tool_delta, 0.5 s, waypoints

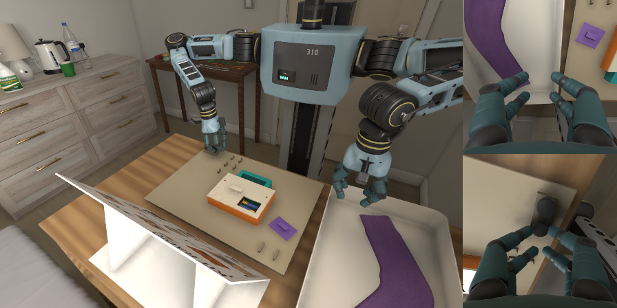R -73 516 753, 17 98 -5, 30 0 95, 20, tips 19 -17 131, 19 19 131, -19 12 129, -19 -10 129. L 269 408 389, 2 100 3, -85 0 53, 32, tips 19 24 131, 19 -24 131, -19 -24 131, -19 24 131. Base. Camera 563, -3 59 81, 100 4 0

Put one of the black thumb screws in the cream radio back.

R483493456498500491484t500510496i500484494m500489495r500511494 L500500500500500500501t500500500i500499500m500500500r500500500 B500500500
